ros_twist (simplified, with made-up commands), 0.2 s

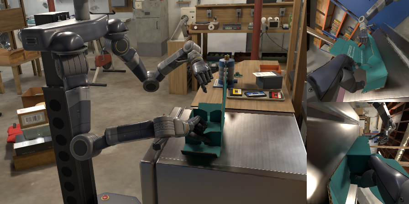R 566 -127 881, 75 27 -61, -21 96 17, 0, tips 14 43 123, 17 54 126, 6 45 62, -10 43 56, -22 42 51. L 514 180 974, 37 -20 -91, -20 94 -29, 27, tips 15 -18 124, 15 -76 125, 6 -43 74, -10 -40 66, -21 -39 59. Base. Camera 693 -1168 1438, -28 89 -36, 96 29 -5

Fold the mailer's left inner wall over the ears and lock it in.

right_twist: {linear: {x: 0.000, y: 0.000, z: 0.000}, angular: {x: 0.00, y: 0.00, z: 0.00}}
right_gripper: {position: 0.000}
right_thumb: {thumb_x: 0.000, thumb_y: 0.000, thumb_z: 0.000}
right_index: {index_x: 0.000, index_y: 0.000, index_z: 0.000}
right_middle: {middle_x: 0.000, middle_y: 0.000, middle_z: 0.000}
right_ring: {ring_x: 0.000, ring_y: 0.000, ring_z: 0.000}
right_little: {little_x: 0.000, little_y: 0.000, little_z: 0.000}
left_twist: {linear: {x: 0.019, y: 0.103, z: -0.070}, angular: {x: -0.26, y: -0.30, z: -0.57}}
left_gripper: {position: 0.027}
left_thumb: {thumb_x: 0.000, thumb_y: 0.000, thumb_z: 0.000}
left_index: {index_x: 0.000, index_y: 0.000, index_z: 0.000}
left_middle: {middle_x: 0.000, middle_y: 0.000, middle_z: 0.000}
left_ring: {ring_x: 0.000, ring_y: 0.000, ring_z: 0.000}
left_little: {little_x: 0.000, little_y: 0.000, little_z: 0.000}
cmd_vel: {linear: {x: 0.000, y: 0.000}, angular: {z: 0.00}}
